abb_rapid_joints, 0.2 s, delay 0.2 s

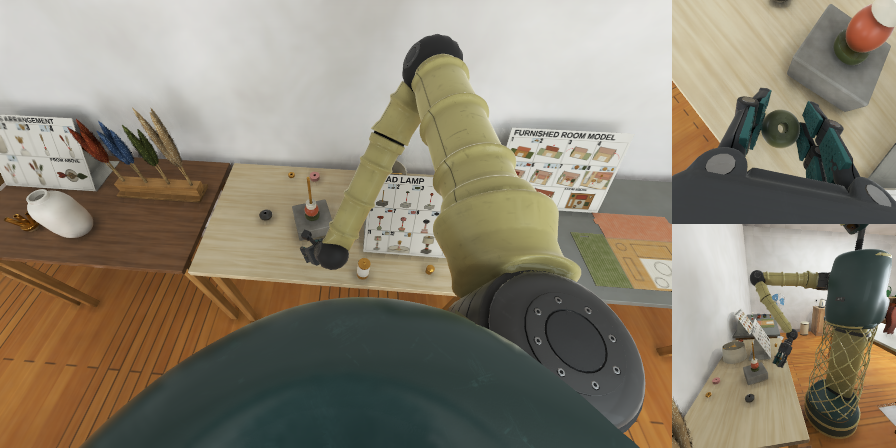R joints 96 33 25 127 6 62 135, 571 -205 76, 60 2 -80, 4 -100 0, 44. Torso joints 820. Base. Head -30 55. Camera 113 -37 918, 50 -29 -82, -50 -87 0
MoveAbsJ [96.1,33.0,24.7,126.7,5.9,61.5,135.4], vmax, fine, tool0;
g_MoveTo 43.7;
Set_torso [820.2];
Set_base [0.0,0.0,0.0];
Set_head [-30.0,54.9];

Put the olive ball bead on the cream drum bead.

MoveAbsJ [110.6,36.3,22.3,130.0,15.5,54.8,131.2], vmax, fine, tool0;
g_MoveTo 37.9;
Set_head [-29.8,54.8];
